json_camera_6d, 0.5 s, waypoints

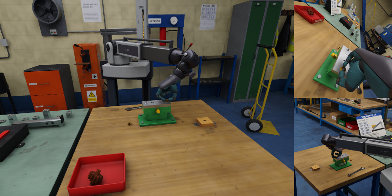R 95 18 785, 2 93 35, -100 4 -6, 0, tips 17 32 105, 18 62 104, 7 32 70, -8 28 65, -17 31 56. Base. Camera 394, -2 -93 -36
{"arm": {"position": [0.095, 0.018, 0.785], "rotation": [0.071, 0.352, -0.933, -0.997, 0.043, -0.060], "gripper": 0.000, "thumb": [0.017, 0.032, 0.105], "index": [0.018, 0.062, 0.104], "middle": [0.007, 0.032, 0.070], "ring": [-0.008, 0.028, 0.065], "little": [-0.017, 0.031, 0.056]}, "base": [0.000, 0.000, 0.000]}

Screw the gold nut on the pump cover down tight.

{"arm": {"position": [0.093, 0.018, 0.784], "rotation": [0.917, 0.127, -0.379, -0.399, 0.333, -0.854], "gripper": 0.005, "thumb": [0.017, 0.029, 0.104], "index": [0.018, 0.065, 0.104], "middle": [0.007, 0.032, 0.070], "ring": [-0.007, 0.028, 0.065], "little": [-0.016, 0.031, 0.057]}, "base": [0.000, 0.000, 0.000]}
